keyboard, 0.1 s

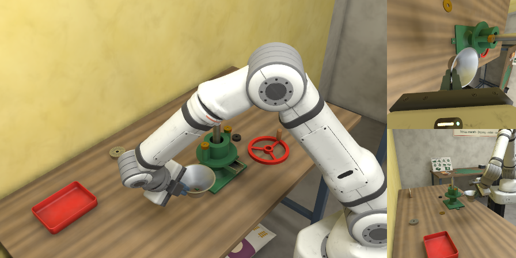R -52 753 727, 43 78 46, 53 -62 58, 3. Base. Camera 1709, -2 60 80, 100 3 0

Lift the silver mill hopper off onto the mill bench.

> f19 s1 x3
